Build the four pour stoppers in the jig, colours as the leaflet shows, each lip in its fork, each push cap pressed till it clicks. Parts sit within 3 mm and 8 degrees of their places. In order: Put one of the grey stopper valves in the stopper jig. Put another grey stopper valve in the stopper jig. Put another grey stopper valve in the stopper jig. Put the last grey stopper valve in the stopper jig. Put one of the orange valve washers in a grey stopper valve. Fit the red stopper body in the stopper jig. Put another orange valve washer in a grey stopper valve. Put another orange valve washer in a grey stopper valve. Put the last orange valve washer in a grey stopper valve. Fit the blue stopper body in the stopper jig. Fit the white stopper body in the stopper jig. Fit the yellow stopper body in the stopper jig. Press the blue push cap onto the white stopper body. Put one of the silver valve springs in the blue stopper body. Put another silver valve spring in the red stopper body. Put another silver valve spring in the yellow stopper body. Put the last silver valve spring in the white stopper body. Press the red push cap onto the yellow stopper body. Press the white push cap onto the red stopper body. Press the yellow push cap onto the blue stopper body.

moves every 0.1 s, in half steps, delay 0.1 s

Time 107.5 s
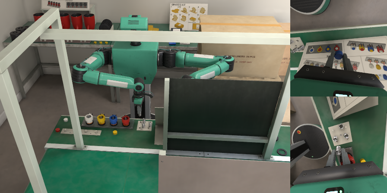C534 R487800645501600500489500401020e396725649 L563795635492598480594500465028e640741704

R428492499499426502500
R427492498500426500500
R427492498502426501500
R427492498501426503500
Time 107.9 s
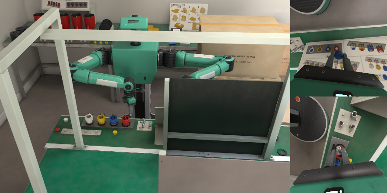C534 R471799645501600500544499410020e380726655 L563795635492598480594500465028e640741704

R427492498499426502500e437502535
R427492498499428502500e435502538
R428492499501444503500e439506538
R433496499502462501500e447508538
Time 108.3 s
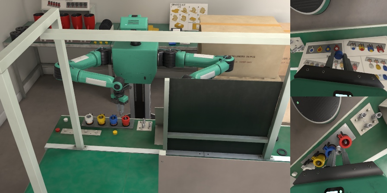C534 R455797644501600499585499448020e365727663 L563795635492598480594500465028e640741704

R449500498500480500500e462504530
R469504499500492500500
R486506502
R495506502
